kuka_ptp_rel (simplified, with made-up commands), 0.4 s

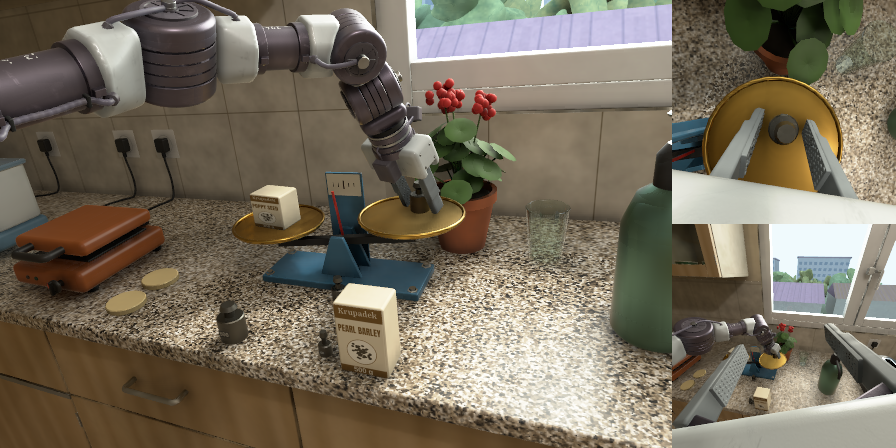R joints 95 28 -43 130 -65 -28 -65, 488 65 540, 58 81 -7, 79 -54 28, 104. L joints 99 36 -116 42 -58 7 -57, 724 475 138, 40 16 -90, 37 -93 0, 50. Torso joints 760. Camera 340 -232 457, 28 88 -39, 93 -35 -11

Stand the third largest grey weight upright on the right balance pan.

R: PTP_REL {A1 0.18, A2 0.01, A3 0.00, A4 0.13, A5 -0.11, A6 0.01, A7 0.27}
L: PTP_REL {A1 5.72, A2 5.37, A3 -0.65, A4 13.56, A5 -2.66, A6 -4.37, A7 5.60}
